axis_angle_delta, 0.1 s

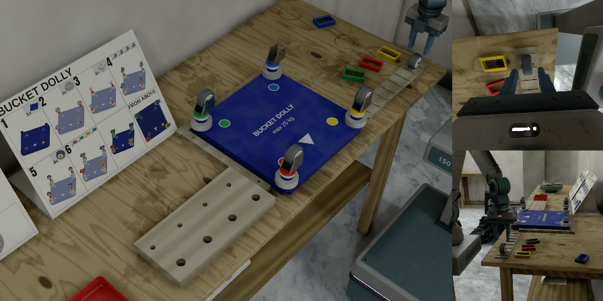R -70 -319 82, 0 0 -100, 2 100 0, 40. Base. Camera 1440 255 1200, -52 -46 -72, -67 74 1

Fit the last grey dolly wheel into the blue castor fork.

position: 0.1 0.1 -0.9; rotation: 0.52 0.83 -0.20 0.1
base: 0.0 0.0 0.0
